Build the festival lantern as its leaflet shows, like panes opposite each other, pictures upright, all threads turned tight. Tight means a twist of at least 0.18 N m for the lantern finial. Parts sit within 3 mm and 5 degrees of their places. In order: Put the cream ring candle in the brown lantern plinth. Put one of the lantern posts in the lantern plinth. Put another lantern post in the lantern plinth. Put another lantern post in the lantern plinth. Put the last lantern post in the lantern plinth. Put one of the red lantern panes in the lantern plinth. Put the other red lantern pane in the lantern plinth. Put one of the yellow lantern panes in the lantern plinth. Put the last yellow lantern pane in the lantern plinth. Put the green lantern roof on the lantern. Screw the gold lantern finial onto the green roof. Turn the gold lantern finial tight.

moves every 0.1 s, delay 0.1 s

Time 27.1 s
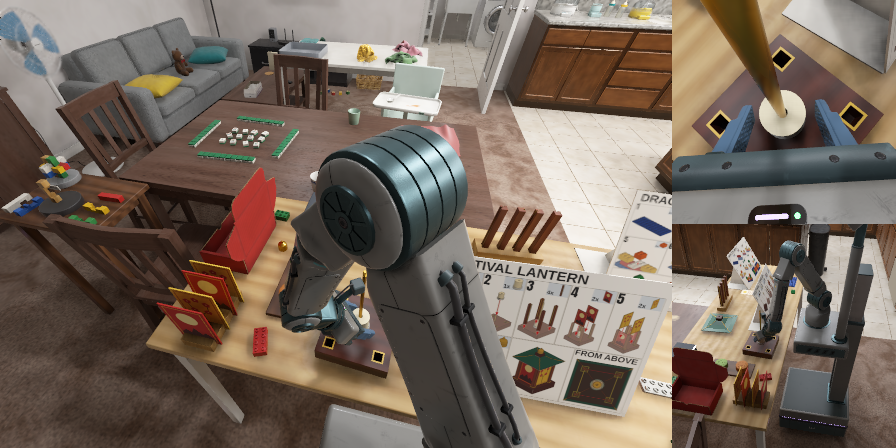C543 R513663340554578531550499413066e508537298

R491468494
R490466494499500500497
R487463496
R483461498500500500485
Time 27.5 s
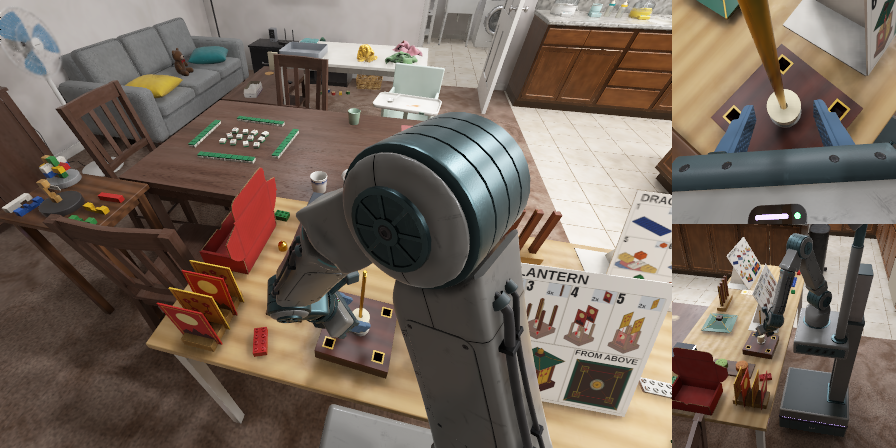C543 R508649338554579530550499413063e515530289

R475459505500499501500
R469457515499497502488
R480457528496492505500
R498461538493486508500
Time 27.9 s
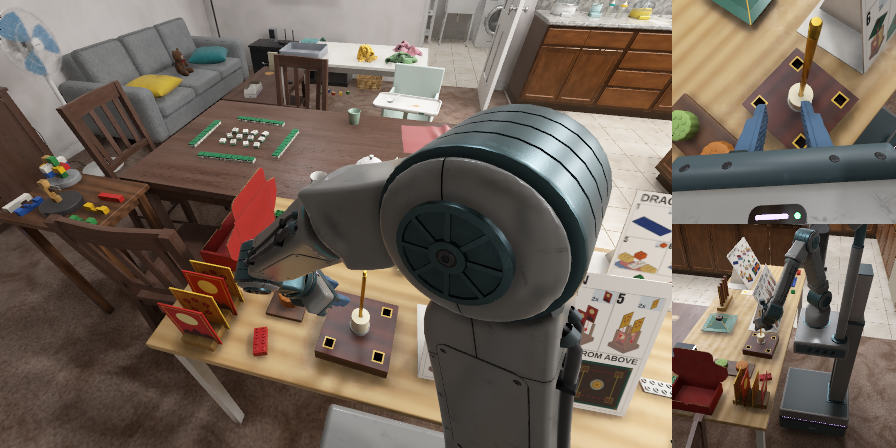C543 R498632343549581532555499416036e520526282

R519470542492482511500
R533481542491480512500
R541488540489480511500
R545490539488479510500
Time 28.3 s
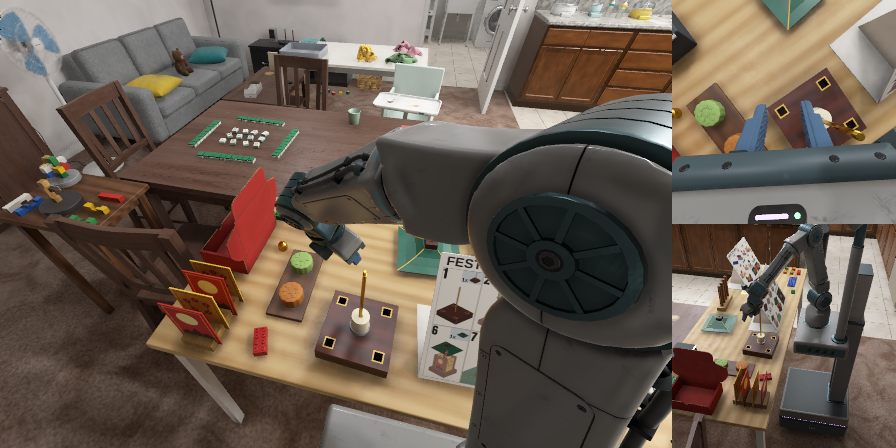C543 R509622360527591530575499434036e531523278

R545491538488479510500
R546491537488479509500
R546492536488480507500
R547492536488480506500
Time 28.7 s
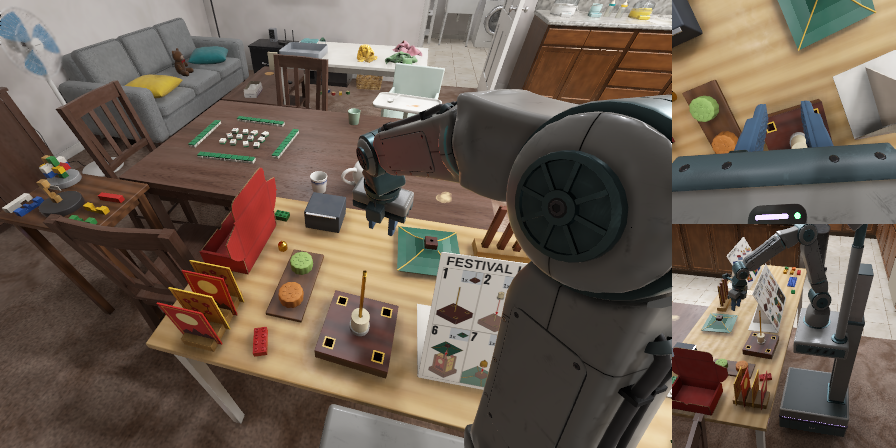C543 R528618376509598518591500458036e539525287

R550494533489482505500
R553496530490485504500
R555498527492488503500
R556500526494491501500
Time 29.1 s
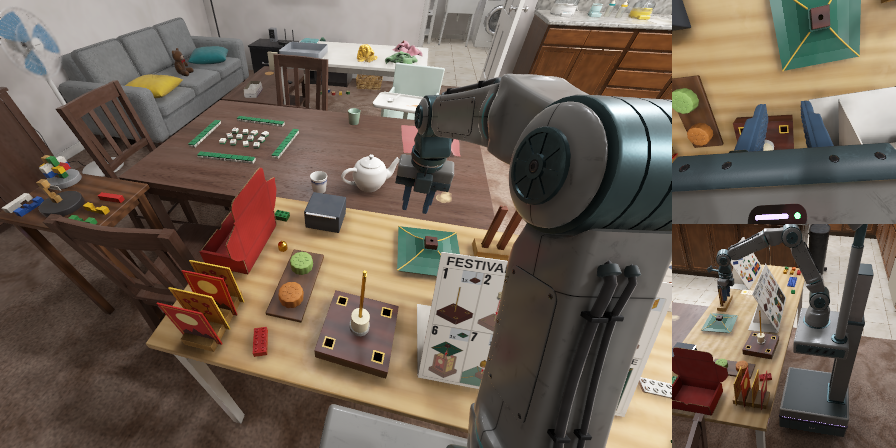C543 R550616388500600504598501478036e548533302

R558503523496494501500
R559505520498497500500
R561507518
R561507517500499500500
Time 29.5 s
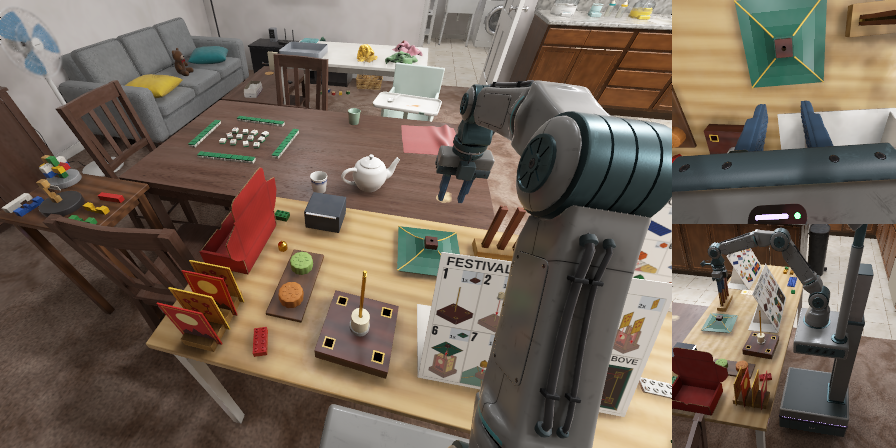C543 R574618397500600500599500484036e558542313

R561508517
R560508516
R557507515
R552507514
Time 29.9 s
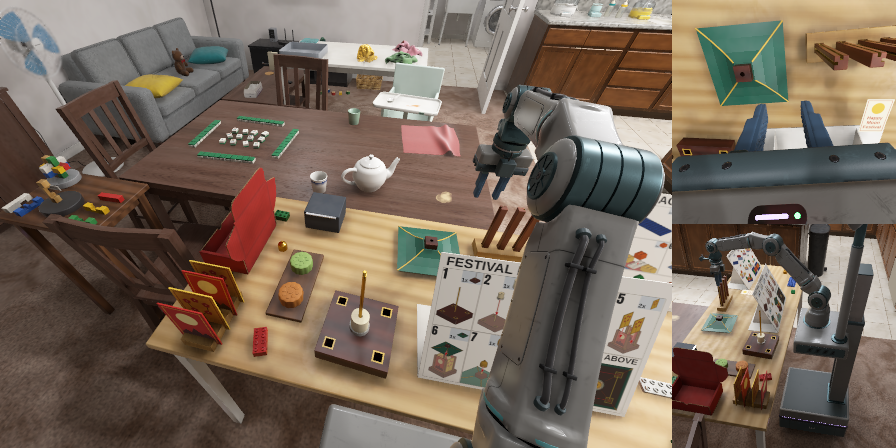C543 R596621403499600499599501485036e568550320

R541506511501501500500
R529504507
R515501503
hold
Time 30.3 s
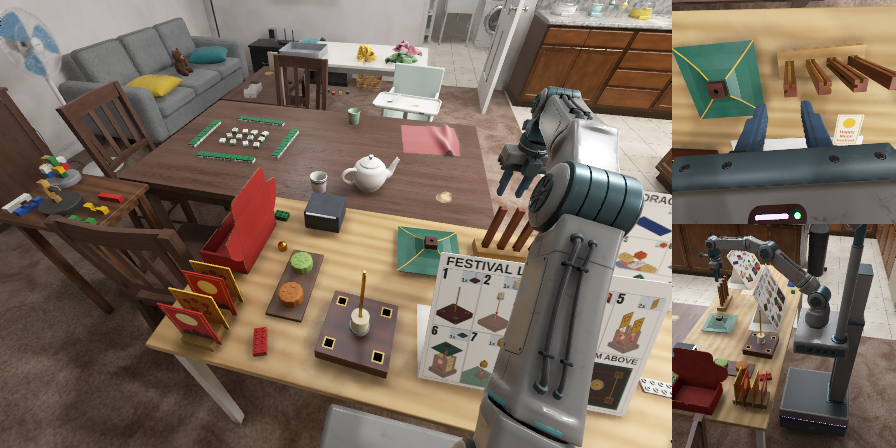C543 R612623407499600500599501484036e577564327

hold
hold
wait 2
R499500501
hold
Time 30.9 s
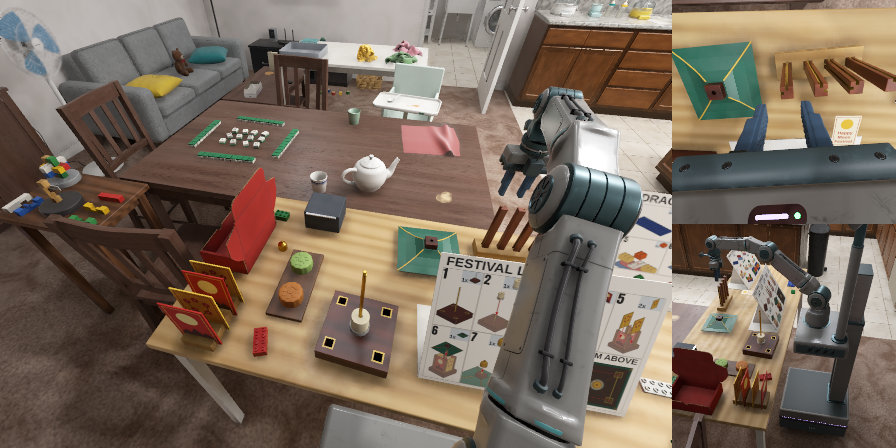C543 R612623407499600500599501484036e577564327

hold
hold
R502512500
R503524500500499499500
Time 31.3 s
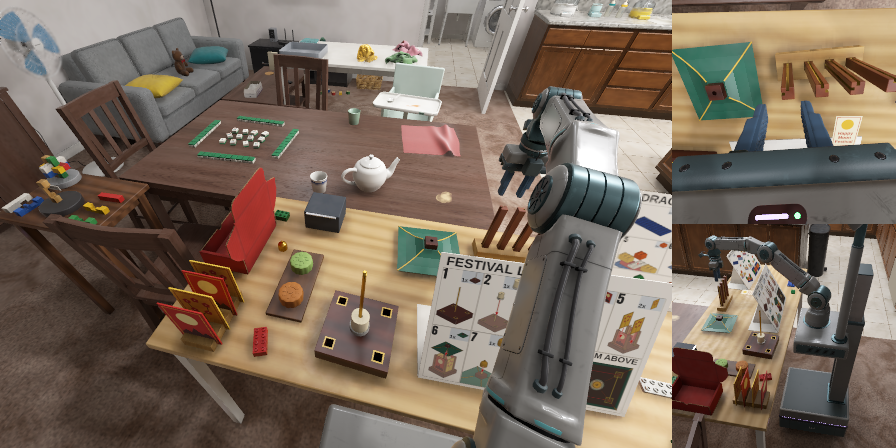C543 R612623408499600500599501484036e577564327

R503532500
R502530500
R501525499
R501519500
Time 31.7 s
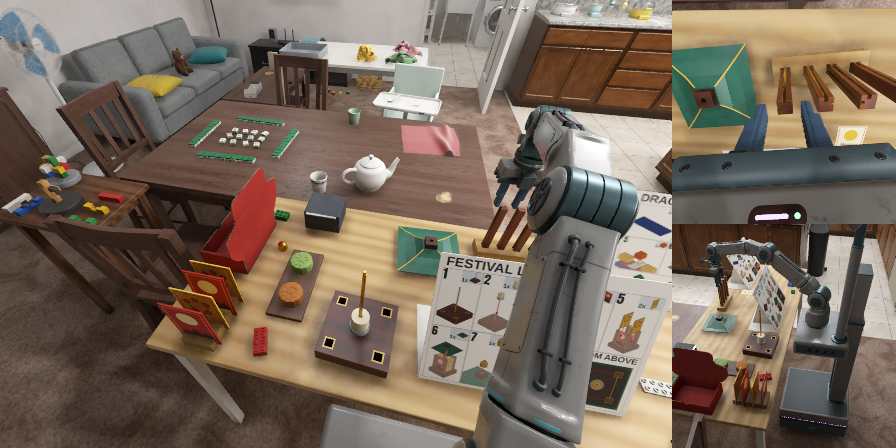C543 R613635408500600500599500485036e578566328

R500510500
R500504500
hold
hold
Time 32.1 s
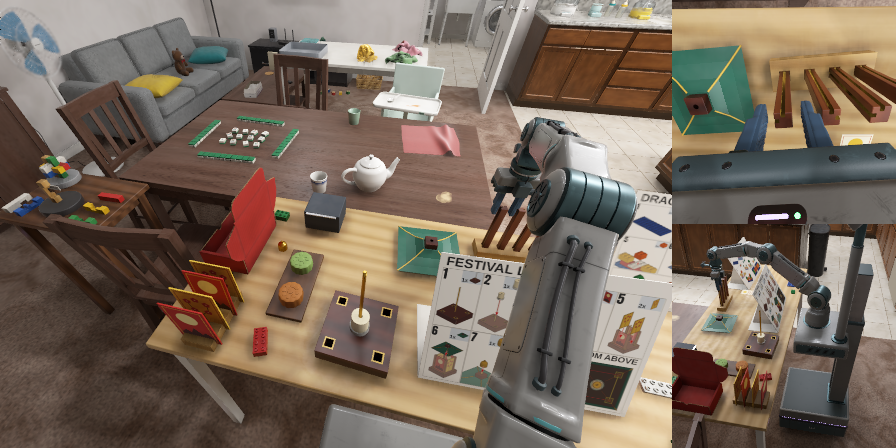C543 R613639408500600500599500485036e578566328

R500500500500500500464
hold
hold
hold
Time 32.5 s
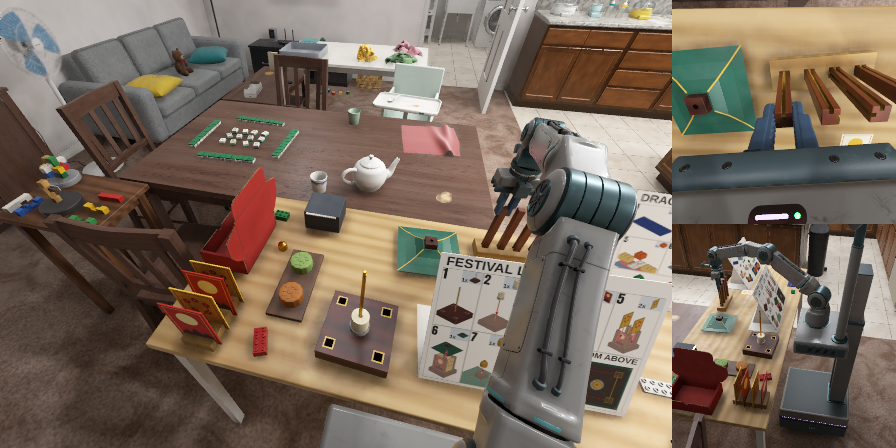C543 R613639408500600500599500485017e578566328

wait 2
R500487500
R498474499
R490466496
R478467492
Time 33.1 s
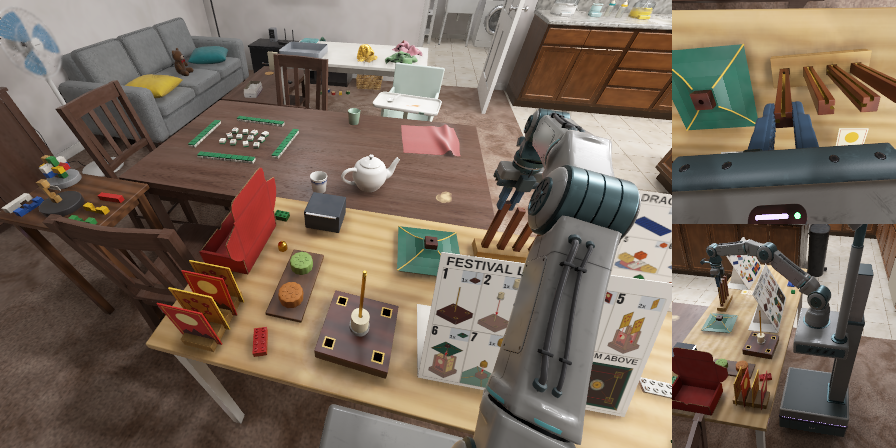C543 R611631407500600500599500485017e577563327

R461474487500501500500
R447482482500502500500
R441486479500502500500
R440487478499502500500
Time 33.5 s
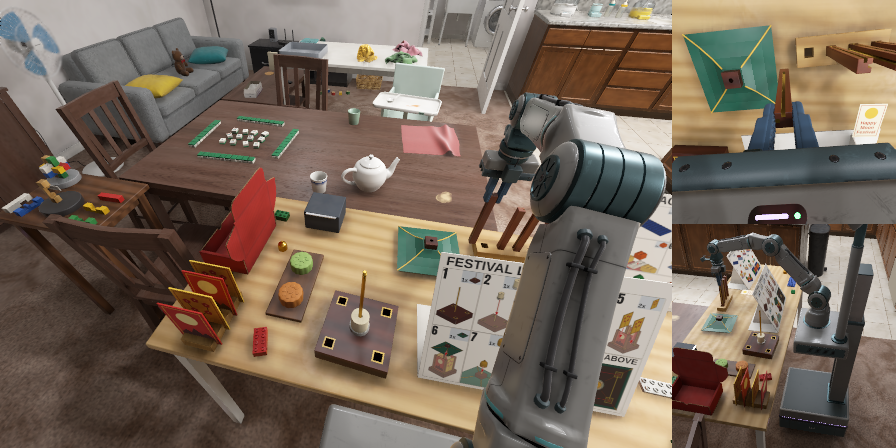C543 R592622400501600501599499483017e566548318

R441487478
R441487477499502501500
R442487474500503501500
R444488472500503500500
